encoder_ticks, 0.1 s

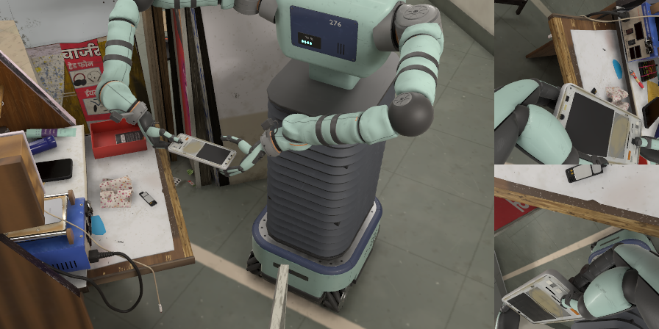R joints 85 76 -103 86 -35 69 -129, 492 -223 139, -15 99 0, -3 0 -100, 0, tips 13 35 104, 18 42 105, 4 44 105. L joints 91 38 -103 111 164 37 41, 468 -107 136, 6 -100 -4, -65 -7 76, 57, tips 13 -4 104, 18 -74 105, 3 -74 105. Torso joints 191. Camera 1336 476 1034, -64 -38 -67, -50 87 -1
3016,2907,876,3031,1653,2831,576,0,13,35,104,18,42,105,4,44,105,3087,2480,878,3309,3916,2472,2511,57,13,-4,104,18,-74,105,3,-74,105,191

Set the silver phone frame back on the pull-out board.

3014,2906,876,3029,1654,2833,574,0,23,80,63,13,7,78,4,26,93,3089,2481,874,3310,3914,2469,2516,59,13,-4,104,18,-75,105,3,-74,105,191
